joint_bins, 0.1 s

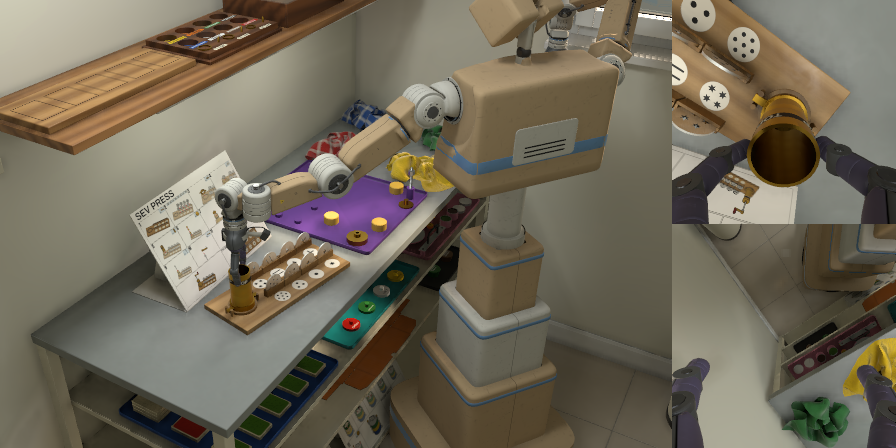R joints -31 143 20 110 -52 33 56, 360 -389 328, 0 0 -100, 0 100 0, 126, tips 0 -74 146, 0 74 147. L joints -3 56 96 35 -56 -93 -65, 55 781 124, 0 0 -100, -89 46 0, 51, tips 0 34 146, 0 -34 146. Torso joints 666. Base. Camera -1530 1181 1285, 78 -33 -53, -39 -92 0

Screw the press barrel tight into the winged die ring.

128 128 128 128 128 128 128 255 128 128 128 128 128 128 127 127 132 130 127 128 128 73 128 132 130 128 122 131 128 128 128 128
